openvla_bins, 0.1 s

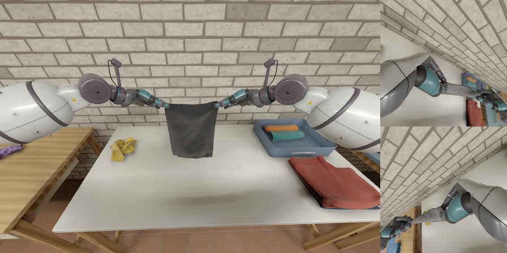R 121 -92 583, -94 29 20, 16 -16 97, 0, tips 21 48 152, 25 69 154, 9 56 81. L -105 -91 583, 93 30 19, 14 15 -98, 0, tips 21 -48 152, 24 -71 154, 9 -56 81. Base. Head 0 38. Camera 1502, 0 -79 -62

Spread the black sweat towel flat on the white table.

128 128 128 128 128 128 0 128 128 128 128 128 128 128 128 128 128 128 128 128 128 128 0 128 128 128 128 128 128 128 128 128 128 128 128 128 128
